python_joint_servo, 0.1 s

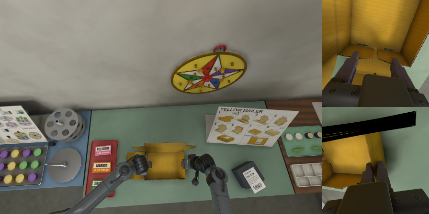R joints -24 -6 6 89 -36 -63 23, 234 -138 73, 0 32 -95, 3 -95 -32, 12. L joints -9 20 -45 91 -20 -69 -22, 228 92 83, 1 0 -100, -100 -3 -1, 71. Torso joints 705. Base. Head 0 69. Camera 216 0 1032, 36 0 -93, 0 -100 0
right.servo_j([-0.421, -0.102, 0.108, 1.553, -0.620, -1.094, 0.394])
right.gripper.move(0.012)
left.servo_j([-0.151, 0.344, -0.783, 1.584, -0.357, -1.206, -0.376])
left.gripper.move(0.071)
torso.move(0.705)
base.move(0.000, 0.000, 0.000)
head.move(0.001, 1.199)

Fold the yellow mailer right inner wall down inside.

right.servo_j([-0.406, -0.080, 0.073, 1.498, -0.566, -1.053, 0.377])
right.gripper.move(0.008)
left.servo_j([-0.149, 0.338, -0.778, 1.563, -0.363, -1.195, -0.380])
left.gripper.move(0.072)
torso.move(0.703)
head.move(0.004, 1.198)
